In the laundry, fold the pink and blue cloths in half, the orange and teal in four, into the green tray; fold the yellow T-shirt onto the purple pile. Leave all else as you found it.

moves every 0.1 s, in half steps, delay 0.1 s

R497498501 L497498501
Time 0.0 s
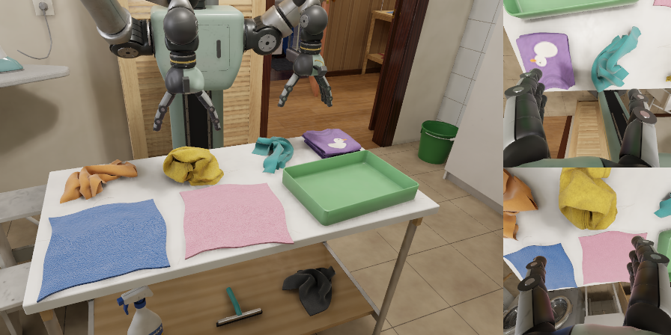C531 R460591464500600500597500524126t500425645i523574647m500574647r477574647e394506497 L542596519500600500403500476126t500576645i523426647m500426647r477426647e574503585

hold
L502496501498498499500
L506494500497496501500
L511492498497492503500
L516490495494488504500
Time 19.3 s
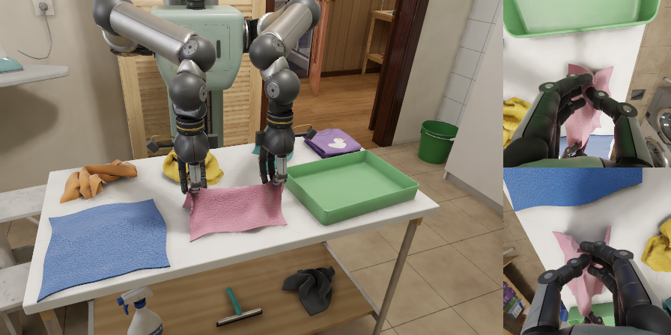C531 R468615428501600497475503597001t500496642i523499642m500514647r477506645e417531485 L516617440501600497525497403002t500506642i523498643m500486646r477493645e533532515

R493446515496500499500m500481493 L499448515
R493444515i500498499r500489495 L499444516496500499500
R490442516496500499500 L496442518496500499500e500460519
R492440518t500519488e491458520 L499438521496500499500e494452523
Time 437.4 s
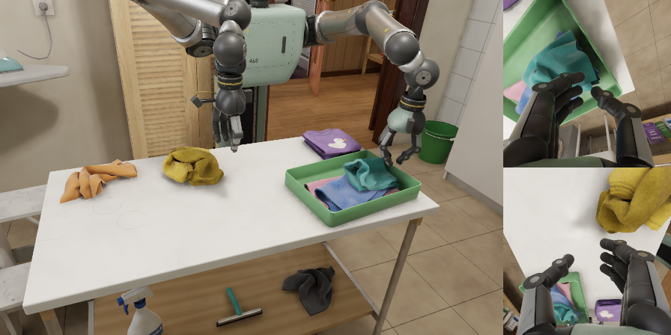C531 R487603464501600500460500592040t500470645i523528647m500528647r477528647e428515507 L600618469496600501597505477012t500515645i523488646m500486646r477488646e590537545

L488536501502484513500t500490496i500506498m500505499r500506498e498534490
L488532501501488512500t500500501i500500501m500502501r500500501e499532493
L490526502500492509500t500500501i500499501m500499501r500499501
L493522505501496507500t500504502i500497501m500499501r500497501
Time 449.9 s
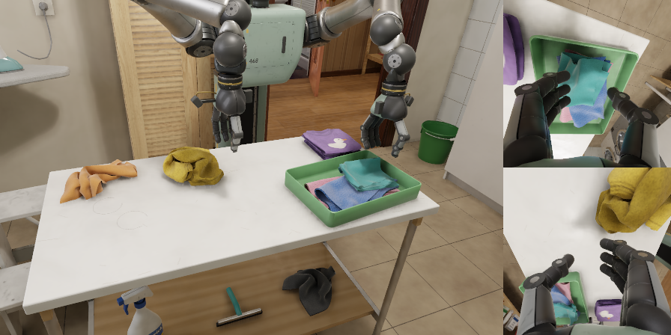C531 R487603464501600500460500592040t500470645i523528647m500528647r477528647e428515507 L593612475502600492551492414055t500540645i523468647m500468647r477468647e601523556

L508524489508514502500t500488500i500510500m500511500r500510500
L508524489508514502500t500488500i500505500m500505500r500505500e467540469
L507522490506512501500t500488500i500505500m500505500r500506500e469542470
L506516494504510500500t500488500i500505500m500505500r500506500
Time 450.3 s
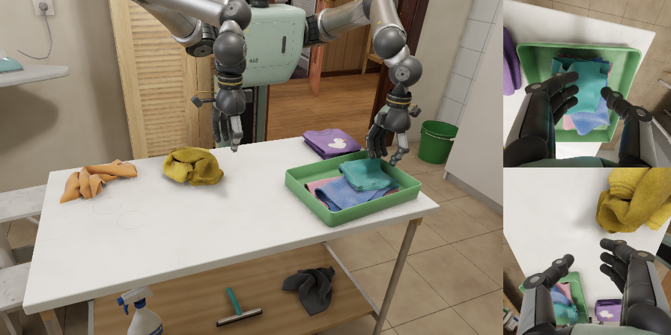C531 R487603464501600500460500592040t500470645i523528647m500528647r477528647e428515507 L595617472500600498541498409031t500529645i523479647m500480647r477479647e595529549

L504508497t500489500i500505500m500505500
L502502501500502500500t500495500i500505500m500505500r500505500
Lt500499500i500501500m500501500r500501500
Lt500496498i500503499m500503499r500504499
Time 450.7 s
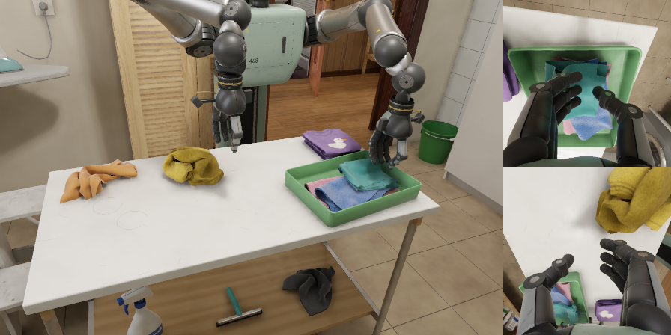C531 R487603464501600500460500592040t500470645i523528647m500528647r477528647e428515507 L595620470500600500537500407015t500517645i523485647m500485647r477485647e592533547

Lt500498500i500502500m500501500r500501500
Lt500497499m500502499r500502499
Lt500494498i500503499m500503499r500503499
L500506504t500490496i500505498m500506498r500506498
L500516504502502501500t500501501i500499500m500499501r500499501
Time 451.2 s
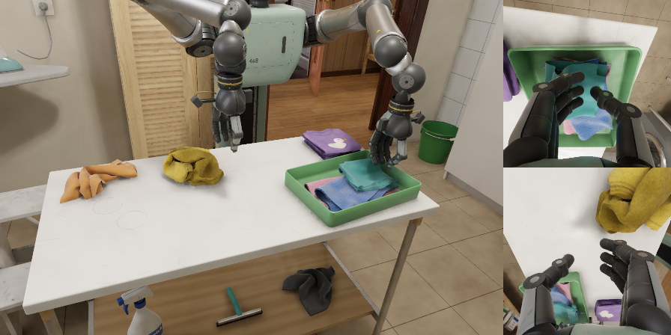C531 R487603464501600500460500592040t500470645i523528647m500528647r477528647e428515507 L595620470500600500537500407007t500513643i523488646m500488646r477489646e592533547

L502526505504502502500i500498501m500498501
L502532505504502502500
L500532504504502502500
L499528506504502502500r500499500
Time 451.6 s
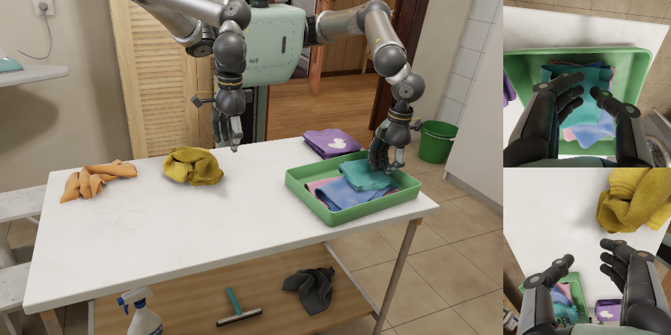C531 R487603464501600500460500592040t500470645i523528647m500528647r477528647e428515507 L595626471499600503535503407009t500514645i523487646m500488646r477488647e591537545

L500520504504502502500
L500516504504502502500t500502500i500498500m500498500r500498500
L499508506504502500500
L501502507
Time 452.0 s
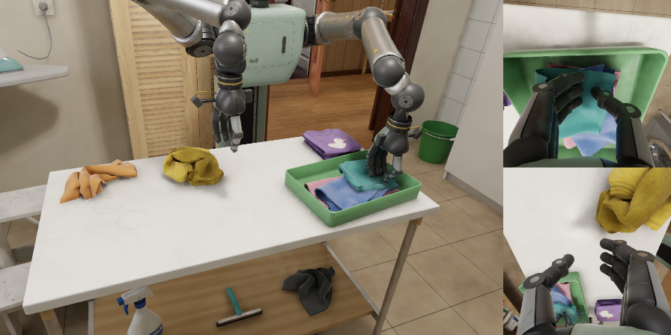C531 R487603464501600500460500592040t500470645i523528647m500528647r477528647e428515507 L595631471498600506534507406011t500515645i523487647m500487646r477486647e588541543

L500500509502500501500t500503500i500498500m500496500r500498500
L500500509504500502500
L500500509t500505500i500496500m500494501r500496500
L498500508502502501500i500498500m500496501r500498500
